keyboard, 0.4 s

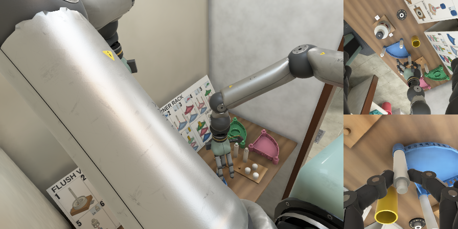R 110 811 614, 0 100 -4, 22 -4 -97, 12, tips 0 -16 143, 23 78 145, 0 15 145, -23 78 145. L -174 382 510, 1 100 -1, -10 1 100, 126, tips 0 76 145, 23 -74 147, 0 -74 147, -23 -74 147. Base. Camera 916, -8 64 76, 99 12 0

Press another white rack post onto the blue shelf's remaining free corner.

R> d1 r1 s1 x12 L> d1 r1 s1
